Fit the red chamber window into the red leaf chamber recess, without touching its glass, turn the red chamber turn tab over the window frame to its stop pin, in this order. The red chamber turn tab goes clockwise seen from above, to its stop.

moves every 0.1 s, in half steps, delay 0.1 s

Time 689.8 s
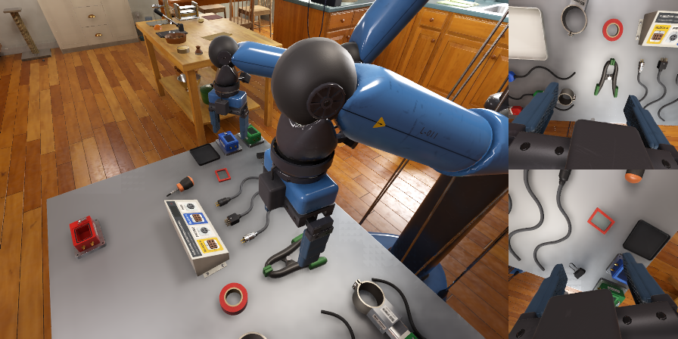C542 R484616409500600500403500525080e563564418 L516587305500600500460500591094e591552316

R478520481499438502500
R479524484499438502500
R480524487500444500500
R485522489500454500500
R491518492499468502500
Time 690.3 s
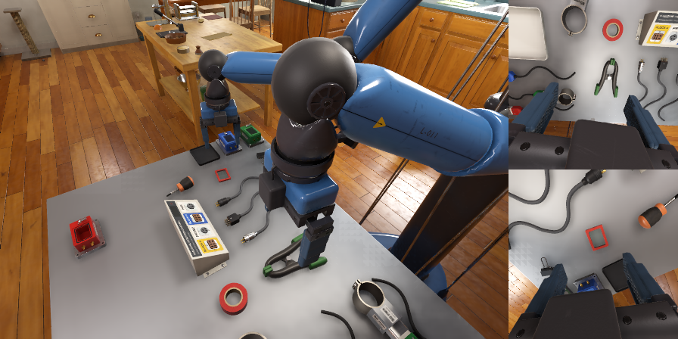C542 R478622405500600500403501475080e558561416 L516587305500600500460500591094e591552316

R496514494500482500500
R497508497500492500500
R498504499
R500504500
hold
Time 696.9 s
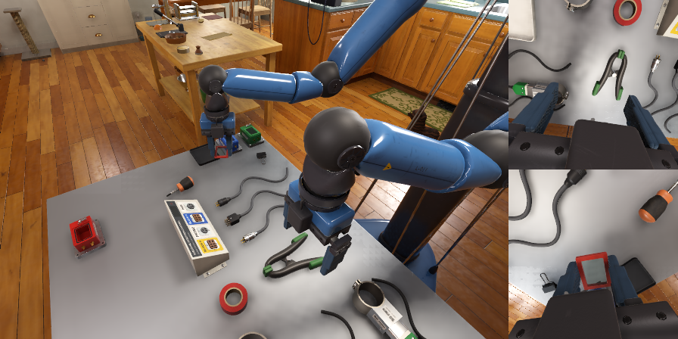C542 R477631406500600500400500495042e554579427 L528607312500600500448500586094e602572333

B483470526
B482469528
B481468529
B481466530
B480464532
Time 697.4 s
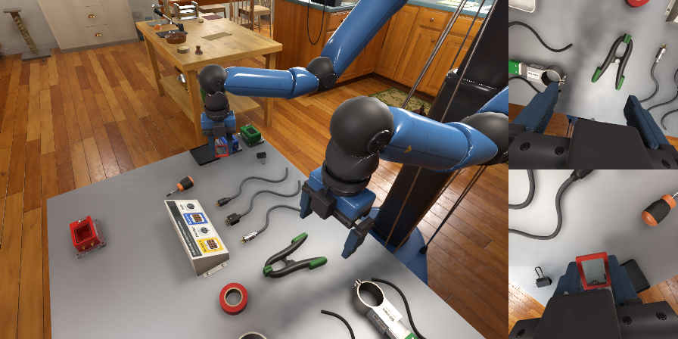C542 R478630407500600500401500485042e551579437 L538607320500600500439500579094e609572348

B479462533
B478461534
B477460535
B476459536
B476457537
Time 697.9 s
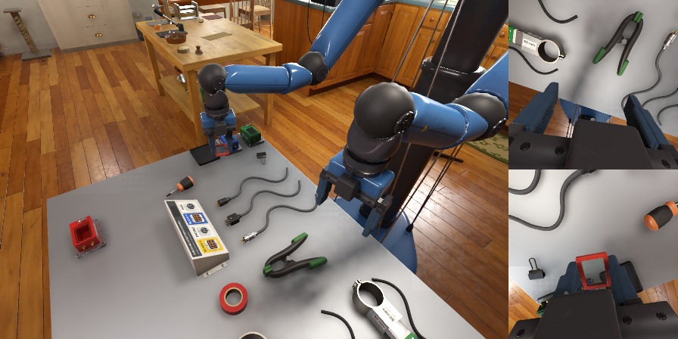C542 R477631409500600500404500471042e546579448 L549607330500600500429500571094e616572368

B476456538
B475455539
B474455540
B474454541
B474453541
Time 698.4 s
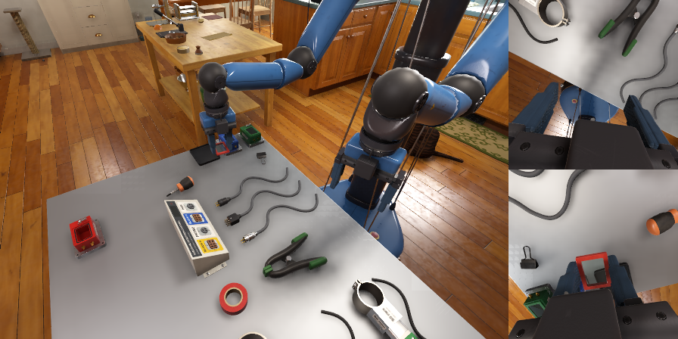C542 R477631411500600500410500457042e539579460 L560607344500600500419500559094e620572391

B474452541
B473452542
B473452543
B473451543
B473451543
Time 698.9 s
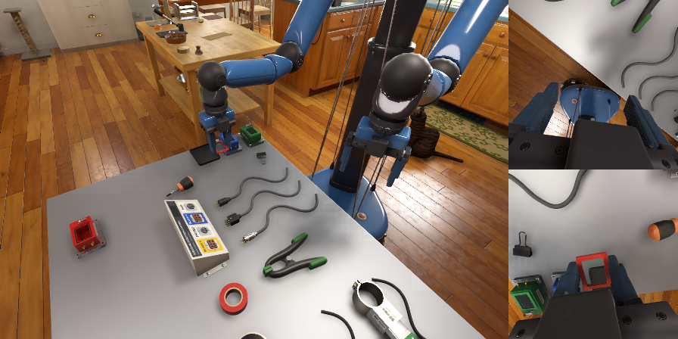C542 R476630413500600500418500443042e529579471 L569607360500600500411500545094e620572417

B472451543
B472451543
B473451543
B473451542
B473451542
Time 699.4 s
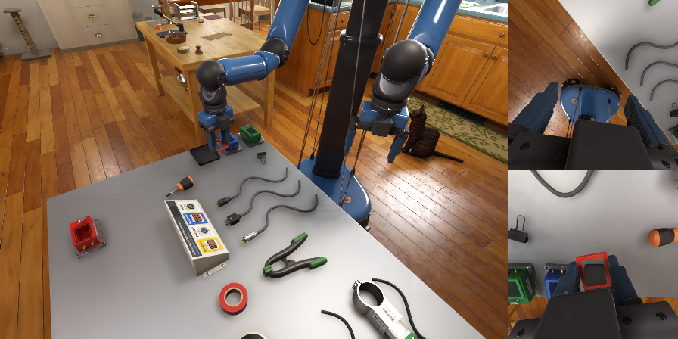C542 R475630415500600500428500430042e518579481 L575607378500600500405500530094e617572442

B473452542
B473452542
B474453541
B475454540
B474455540
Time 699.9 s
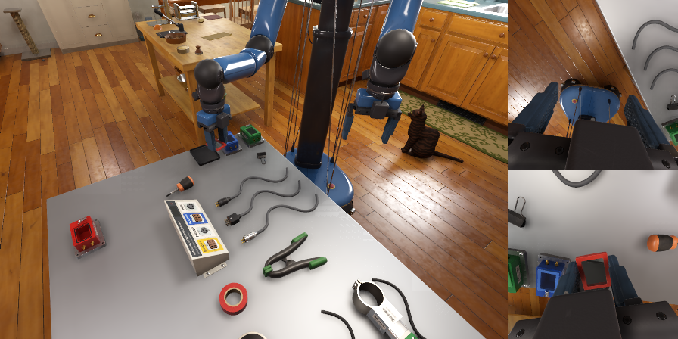C542 R473630416500600500440500420042e505579489 L578607397500600500401500514094e609572466

B474455539
B475456538
B477457537
B477459537
B477460536
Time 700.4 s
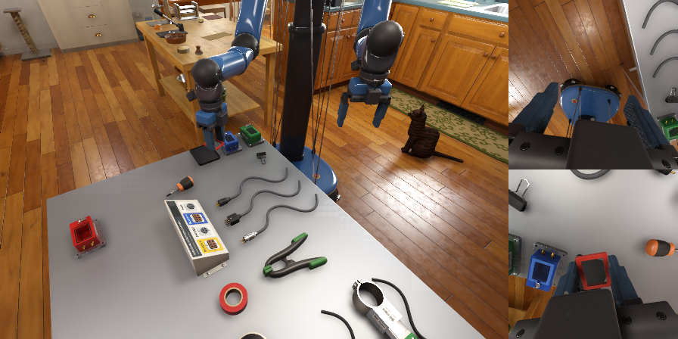C542 R472630418500600500453500412042e492579494 L578607413500600500400500499094e598572487

B478461534
B479462533
B479464531
B480466530
B481467529
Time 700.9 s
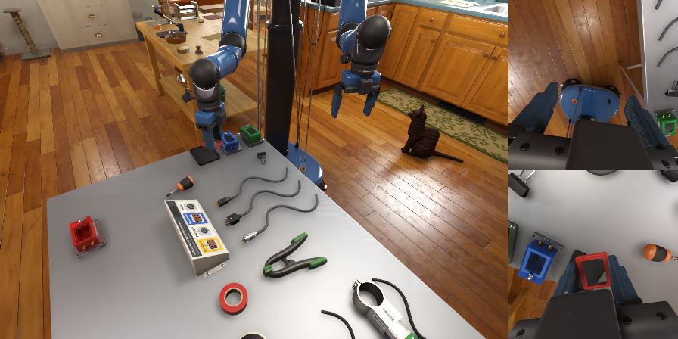C542 R470631418500600500464500407042e481579497 L577607428500600500401500487094e587572503

B482469528
B483470526
B484472524
B485474523
B486476521
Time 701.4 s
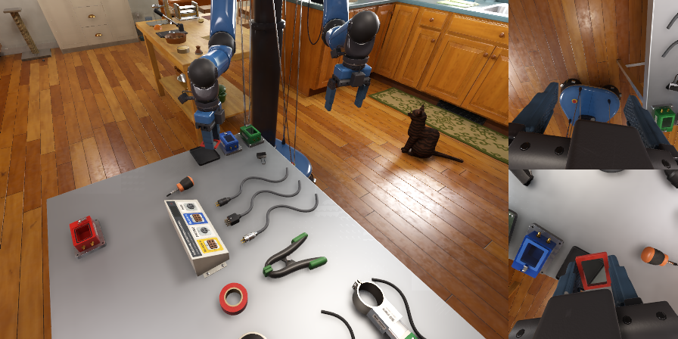C542 R469631419500600500474500403042e472579498 L574607439500600500403500477094e577572515

B487478519
B488480518
B490482516
B491484514
B492487513
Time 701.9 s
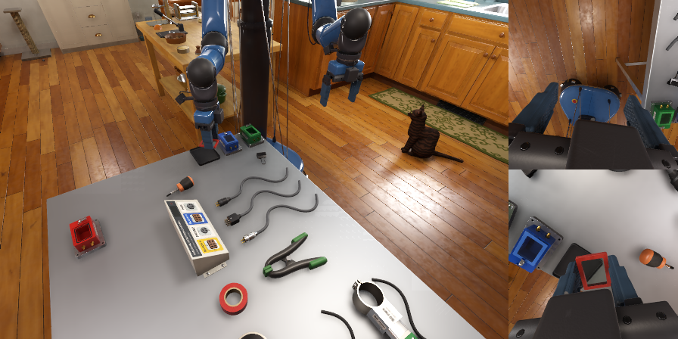C542 R468630419500600500480500402042e466579498 L572607446500600500404500471094e570572522

B493489511
R502498501 B494490508
B495492506
B497495505
B498497503
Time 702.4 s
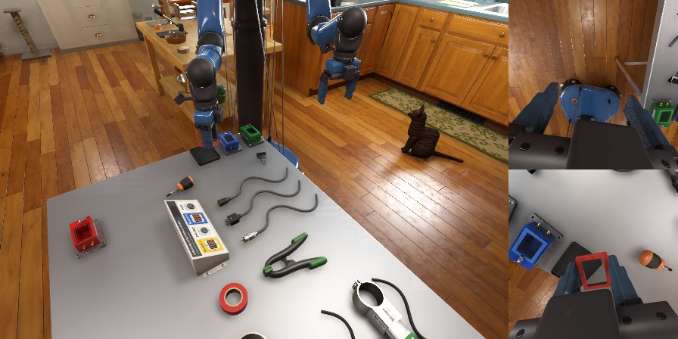C542 R468630419500600500483500401042e463579498 L570607449500600500405500468094e566572525

hold
B500497502
B500492504
B499486506
B498481509
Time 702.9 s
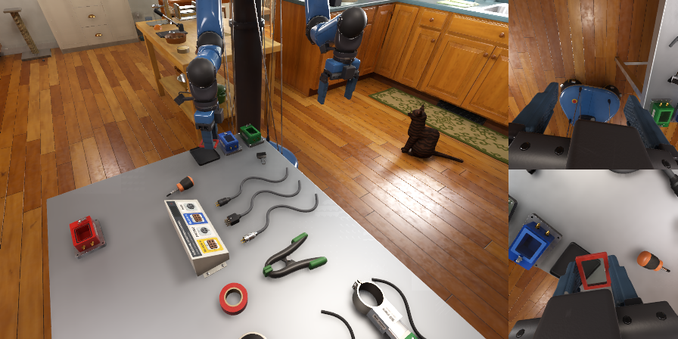C542 R467630418500600500485500401042e461579497 L570607449500600500406500466094e564572525

B498476512
B497471514
B497466516
B497462518
B497459520
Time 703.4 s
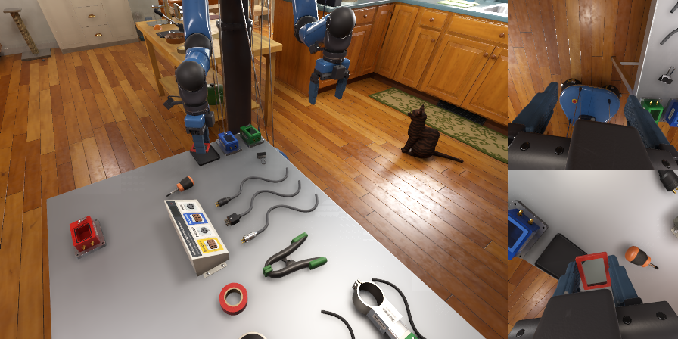C542 R460630412500600500490500400042e450579490 L561607449500600500408500461094e551572524

B497455522
B497451523
B496448524
B496446526
B496444527
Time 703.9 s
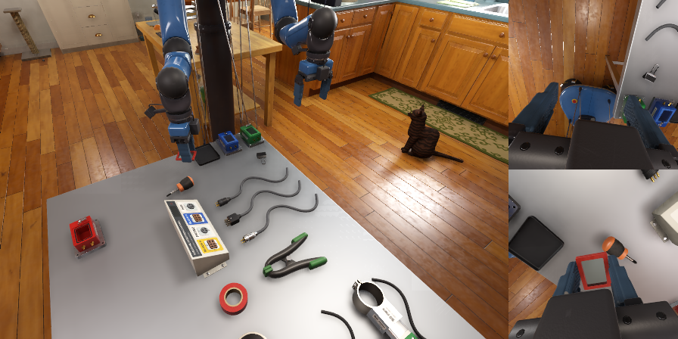C542 R450630401500600500499500400042e433579478 L547607447500600500412500453094e530572521

B496442528
B496441528
B496442528
B496442528
B496442528
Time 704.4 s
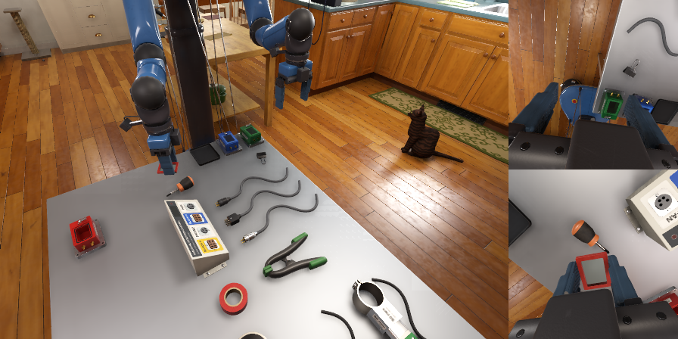C542 R440631387500600500510500401042e415579462 L531607443500600500417500444094e506572515

B496443527
B496445526
B496447526
B497450525
B497453523
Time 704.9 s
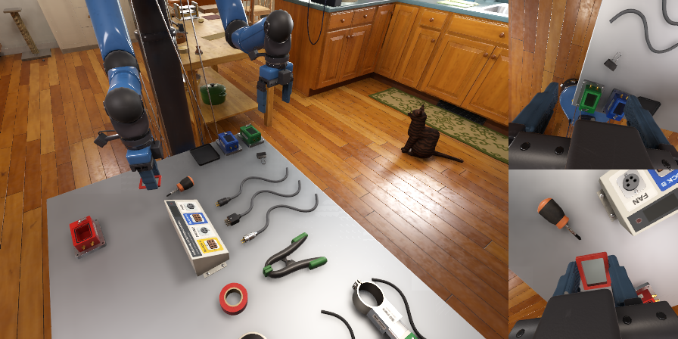C542 R432631372500600500520500402042e399579445 L516607437500600500424500436094e485572507

B497455521
B497459519
B497464517
B497469515
B497473513
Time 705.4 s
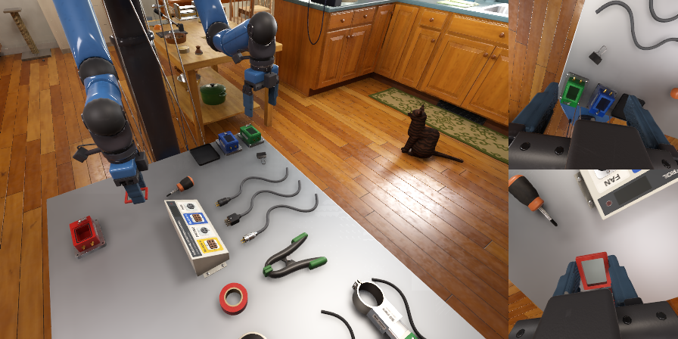C542 R427631362500600501527500404042e389579431 L506607432500600500428500430094e470572500

B498477511
B499483509
B499489506
B499494503
hold
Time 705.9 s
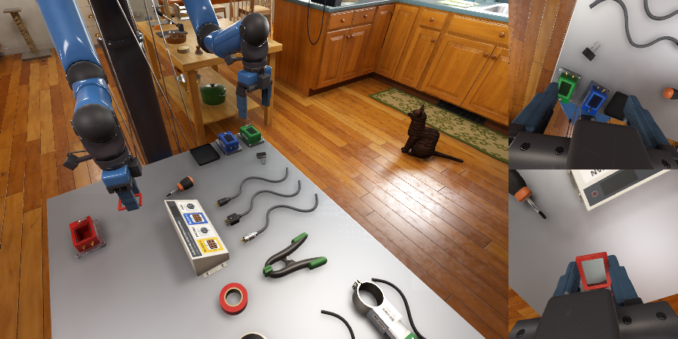C542 R425631357500600501530500405042e385579426 L503607431500600500430500428094e465572497

hold
hold
hold
hold
R485502494500504500500
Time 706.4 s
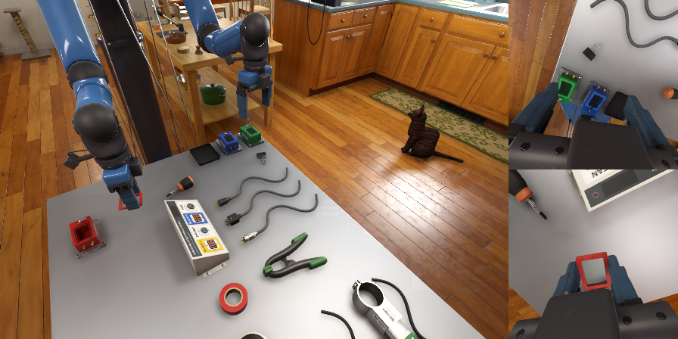C542 R425630358500600500530500405042e385579426 L503607431500600500430500428094e465572497

R473506486500510500500
R464506482500528500500
R457506479500546500500
R455506478500554500500
R457506479500558500500
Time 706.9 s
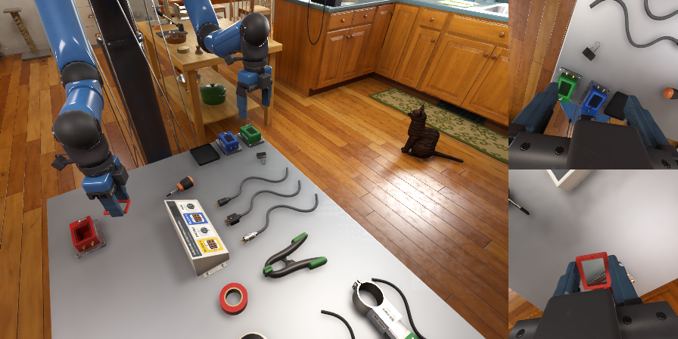C542 R415632353500600500499500400042e381579424 L503607431500600500430500428094e465572497

R459506480499558502500
R459506480499558502500
R459504480500558500500
R461506480500558500500
R461508480499556502500
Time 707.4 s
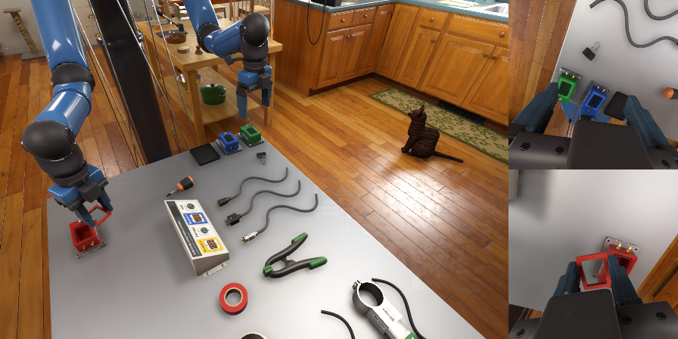C542 R405634347500600500450500413042e377579422 L503607431500600500430500428094e465572497

R461510480499552502500
R466510483500544500500
R473510486500532500500
R482508490498518499500
R489506495498508499500
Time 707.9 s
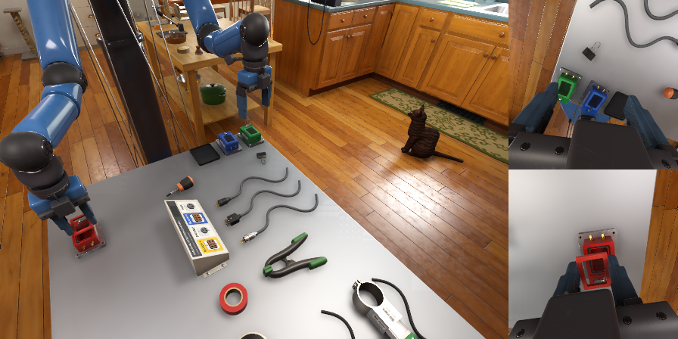C542 R396637342500600500419500441042e374578419 L503607431500600500430500428094e465572497

R492504499
R496504498
hold
hold
hold
R498510499
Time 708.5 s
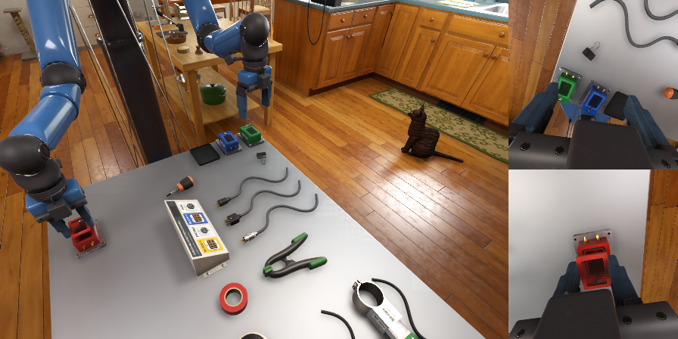C542 R395638342500600499419500442042e373578419 L503607431500600500430500428094e465572497

R496520498502502501500
R496522498
R498518499
R499514502
R499508502
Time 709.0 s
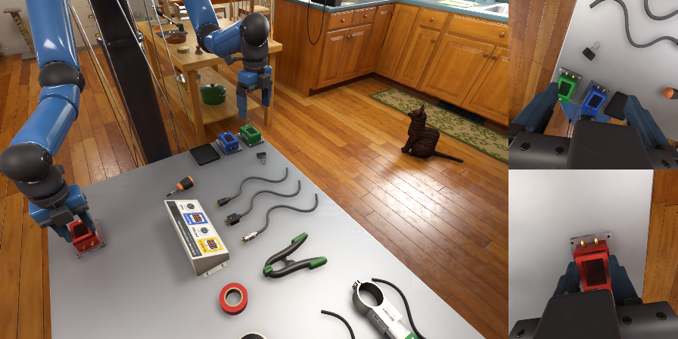C542 R394643341499600500418500443042e373577418 L503607431500600500430500428094e465572497

R499504502
R497502501
R498500499
R501500498
hold
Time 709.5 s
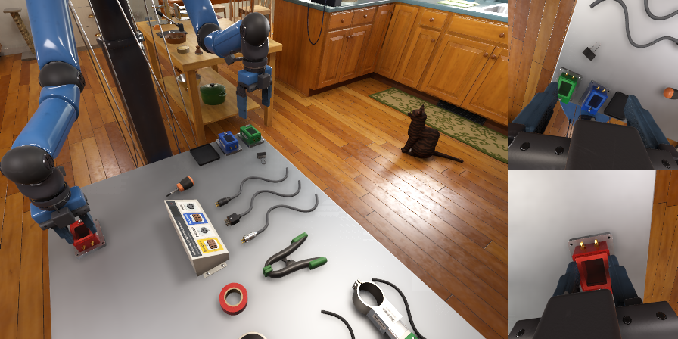C542 R394644341500600500418500443042e373577418 L503607431500600500430500428094e465572497

R502500501
R501500503
hold
R499500502
R498502499
hold
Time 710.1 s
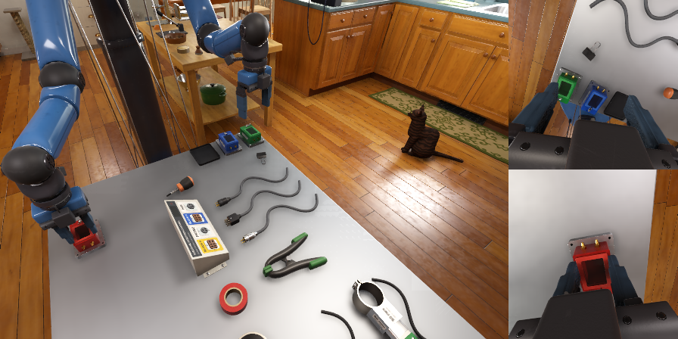C542 R394644342500600500418500443042e373577418 L503607431500600500430500428094e465572497

R500500500
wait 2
R500500500500500500510
R499500502500500500508
hold
R500500500
hold
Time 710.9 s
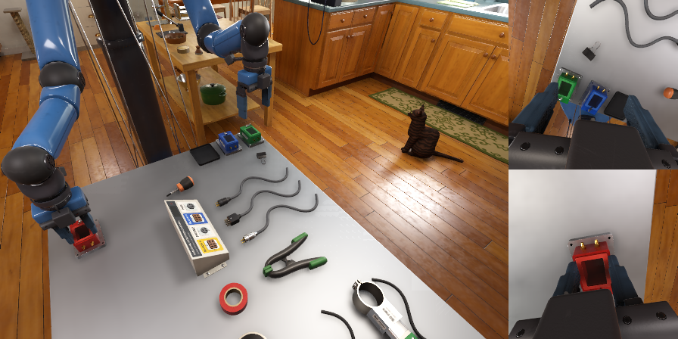C542 R394644342499600500418500443050e373577418 L503607431500600500430500428094e465572497

hold
hold
hold
R499486502500488500500
R498476505500474500500
R496478514500458500500
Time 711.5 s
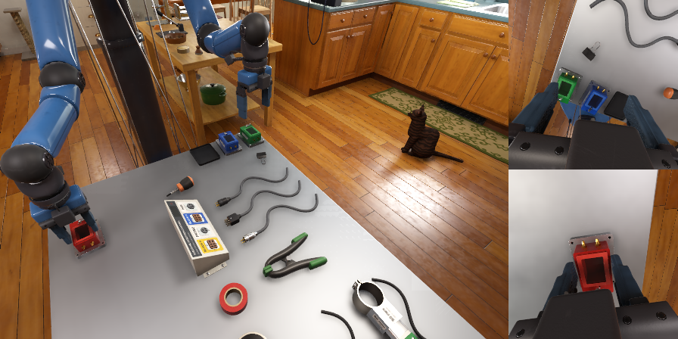C542 R394642342499600500424500435050e373578419 L503607431500600500430500428094e465572497

R494484519500444500500
R494490524501436498500
R491498525501438498500
R490504522500446500500
R493508516500458500500
